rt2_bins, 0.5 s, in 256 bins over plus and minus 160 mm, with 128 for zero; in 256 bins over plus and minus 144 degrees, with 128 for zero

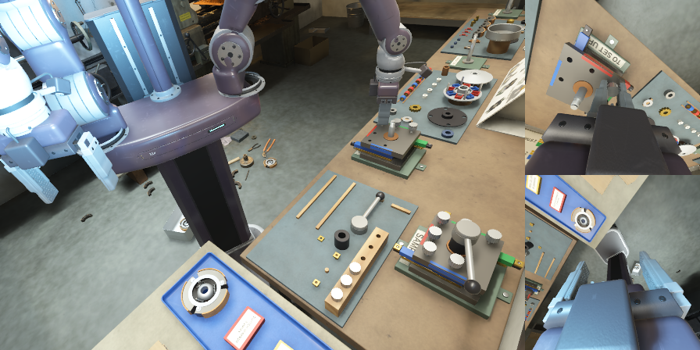R 329 -207 330, 0 0 -100, -34 -94 0, 94. L 247 533 102, 0 -1 -100, -72 69 -1, 21. Base. Camera 790 -48 613, -71 23 -67, 45 88 -16

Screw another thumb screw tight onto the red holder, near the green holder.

0 128 128 128 128 128 128 0 128 128 128 128 128 113 255 128 128 128
